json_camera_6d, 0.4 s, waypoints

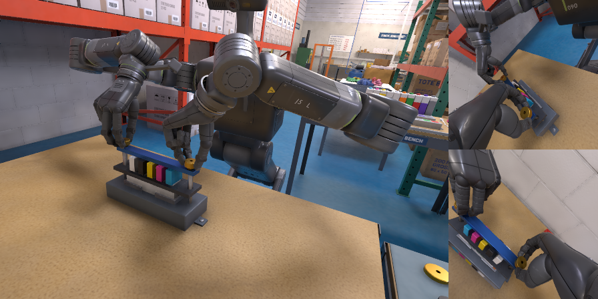R -234 -23 586, -9 92 38, -29 34 -89, 20, tips 15 29 124, 23 64 125, 6 64 125, -10 41 56, -22 41 51. L -67 22 511, -9 93 37, 74 31 -60, 19, tips 15 -30 124, 24 -64 125, 7 -64 125, -10 -41 57, -21 -40 52. Base. Camera 1161, 9 -92 -38
{"right": {"position": [-0.234, -0.023, 0.586], "rotation": [0.954, 0.187, -0.234, -0.286, 0.345, -0.894], "gripper": 0.020, "thumb": [0.015, 0.029, 0.124], "index": [0.023, 0.064, 0.125], "middle": [0.006, 0.064, 0.125], "ring": [-0.010, 0.041, 0.056], "little": [-0.022, 0.041, 0.051]}, "left": {"position": [-0.067, 0.022, 0.511], "rotation": [0.671, -0.215, 0.709, 0.736, 0.311, -0.602], "gripper": 0.019, "thumb": [0.015, -0.030, 0.124], "index": [0.024, -0.064, 0.125], "middle": [0.007, -0.064, 0.125], "ring": [-0.010, -0.041, 0.057], "little": [-0.021, -0.040, 0.052]}, "base": [0.000, 0.000, 0.000]}

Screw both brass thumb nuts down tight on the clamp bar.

{"right": {"position": [-0.234, -0.024, 0.585], "rotation": [0.624, 0.348, -0.700, -0.777, 0.177, -0.604], "gripper": 0.006, "thumb": [0.016, 0.029, 0.124], "index": [0.023, 0.065, 0.125], "middle": [0.006, 0.064, 0.126], "ring": [-0.011, 0.042, 0.056], "little": [-0.022, 0.041, 0.052]}, "left": {"position": [-0.067, 0.022, 0.511], "rotation": [0.972, -0.007, 0.236, 0.221, 0.384, -0.897], "gripper": 0.006, "thumb": [0.015, -0.029, 0.124], "index": [0.024, -0.063, 0.125], "middle": [0.007, -0.063, 0.125], "ring": [-0.010, -0.041, 0.057], "little": [-0.021, -0.040, 0.052]}, "base": [0.000, 0.000, 0.000]}
